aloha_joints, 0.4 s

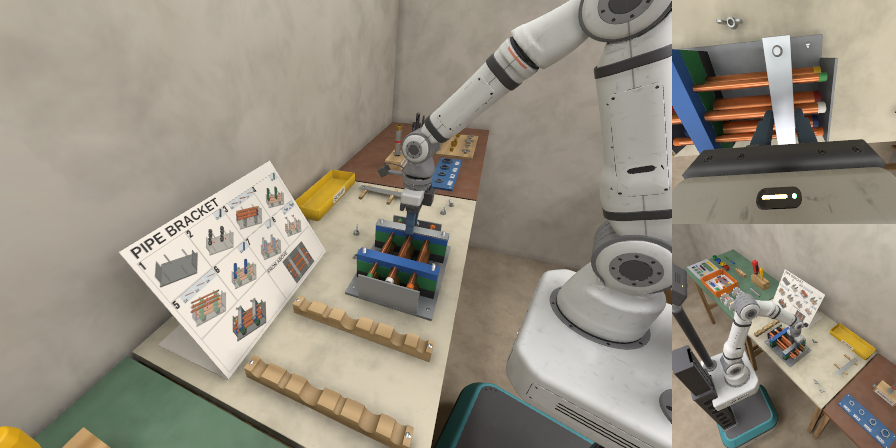R joints -1 16 122 0 41 -13, 483 9 97, 0 0 -100, 25 -97 1, 30. Torso joints 491. Base. Camera 185 661 558, 55 -63 -54, -77 -64 -4
[-0.024, 0.286, 2.136, -0.007, 0.715, -0.220, 0.27, 0.491, 0.000, 0.000, 0.000]

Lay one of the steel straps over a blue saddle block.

[-0.024, 0.288, 2.137, -0.007, 0.712, -0.221, 0.38, 0.491, 0.000, 0.000, 0.000]
